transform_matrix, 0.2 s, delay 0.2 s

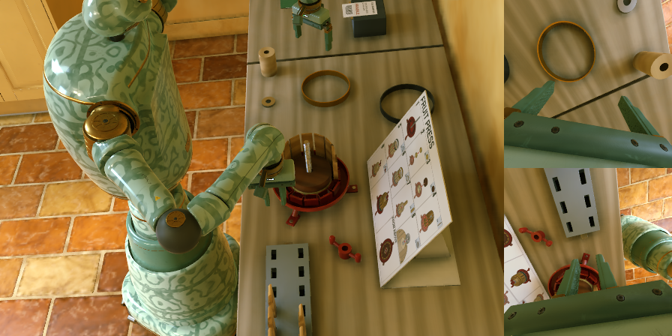R 412 -247 193, 0 0 -100, -100 -5 0, 28. L 495 421 152, 0 0 -100, -79 62 0, 110. Base. Camera 602 -1290 1489, -15 66 -74, 99 7 -13
right matrix: 0.050 -0.999 0.001 0.412 -0.999 -0.050 0.004 -0.247 -0.004 -0.001 -1.000 0.193; gripper: 0.028
left matrix: -0.619 -0.785 0.003 0.495 -0.785 0.619 -0.002 0.421 0.000 -0.003 -1.000 0.152; gripper: 0.110
base: 0.000 0.000 0.000

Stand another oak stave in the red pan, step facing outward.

right matrix: 0.049 -0.999 -0.002 0.404 -0.999 -0.049 -0.002 -0.365 0.002 0.002 -1.000 0.178
left matrix: -0.619 -0.785 0.004 0.495 -0.785 0.619 -0.001 0.421 -0.001 -0.004 -1.000 0.152
